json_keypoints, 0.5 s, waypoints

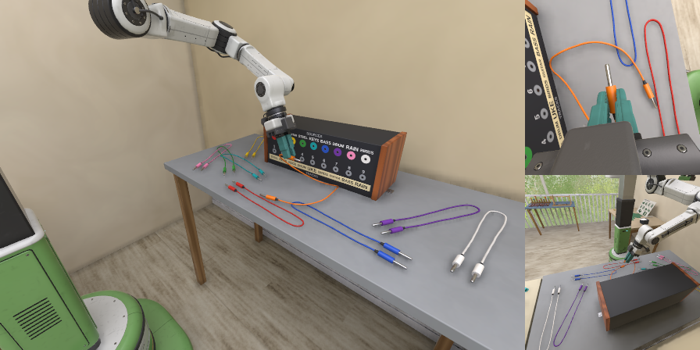R 623 -336 991, -5 -41 -91, -99 12 0, 12. Base. Camera 4 -770 1289, 67 60 -45, 66 -75 -3
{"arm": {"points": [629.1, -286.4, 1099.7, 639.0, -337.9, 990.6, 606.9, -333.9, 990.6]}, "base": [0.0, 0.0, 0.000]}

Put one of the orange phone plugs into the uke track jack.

{"arm": {"points": [636.7, -300.2, 1074.5, 673.9, -334.3, 965.1, 657.8, -346.3, 965.2]}, "base": [0.1, 0.1, -0.001]}
